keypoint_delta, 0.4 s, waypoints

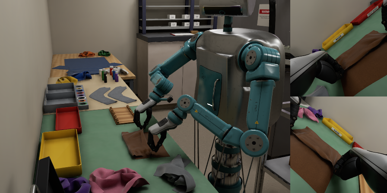R -11 554 1256, -3 99 -10, -96 -5 -27, 0, tips 16 43 123, 21 56 125, 4 54 124. L 43 553 1042, -8 99 7, 96 6 27, 0, tips 14 -43 123, 23 -51 126, 4 -50 125. Base. Camera 589, 0 31 95, 100 0 0

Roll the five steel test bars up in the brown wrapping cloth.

R501504507t501507497i500492497m500500500 L505505498t500499500i500501500m500499500
